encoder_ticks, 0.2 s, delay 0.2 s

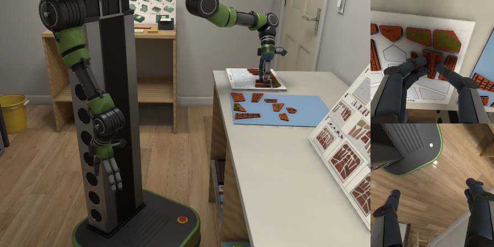R joints 2 -26 58 8 -63 13, 57 -218 651, 12 -9 -99, 94 -32 14, 126, tips 0 -75 146, 12 74 147, -12 74 147. L joints 59 8 71 35 -100 61, 334 522 858, 0 0 -100, 50 -86 0, 16, tips 0 16 145, 12 -20 146, -12 -15 146. Torso joints 804. Base. Camera 804 -941 1347, -46 77 -43, 85 52 1
2067,1752,2704,2137,1329,2192,126,0,-75,146,12,74,147,-12,74,147,2719,2144,2858,2445,915,2741,16,0,16,145,12,-20,146,-12,-15,146,804,0,0,2048

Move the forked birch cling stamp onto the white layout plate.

2055,1752,2704,2143,1329,2199,126,0,-75,146,12,74,147,-12,74,147,2718,2151,2828,2444,934,2729,2,0,12,144,12,-17,145,-12,-11,144,804,0,0,2048
